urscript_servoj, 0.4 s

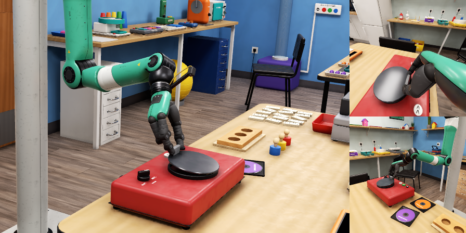R joints 11 -3 112 -32 -77 87, 579 -199 140, 47 0 -88, -1 -100 0, 19, tips 21 31 153, 22 87 154, 9 54 84. Camera 1215 -1503 626, -43 86 -26, 89 46 6
servoj([0.1938, -0.0525, 1.9474, -0.5666, -1.3407, 1.5224])
rq_move(215)
set_thumb([0.021, 0.031, 0.153])
set_index([0.022, 0.087, 0.154])
set_middle([0.009, 0.054, 0.084])

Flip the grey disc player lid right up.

servoj([0.1771, 0.0783, 1.9686, -0.5651, -1.5050, 1.4286])
rq_move(246)
set_thumb([0.022, 0.040, 0.151])
set_index([0.023, 0.076, 0.152])
set_middle([0.009, 0.054, 0.080])
